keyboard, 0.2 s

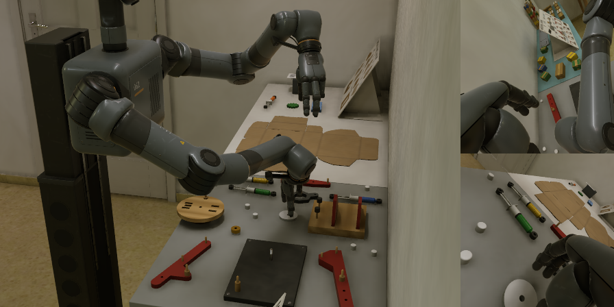R 167 864 1558, 1 100 2, -2 -2 100, 66, tips 17 5 124, 27 88 125, 6 88 125, -13 40 67. L 198 524 1501, 0 100 0, -11 0 99, 96, tips 17 13 122, 29 -106 123, 6 -107 125, -13 -40 67. Base. Camera 907, -1 41 91, 100 1 0

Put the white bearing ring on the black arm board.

R> a2 f8 j1 x2 thumb 0 1 0 middle 0 -2 0
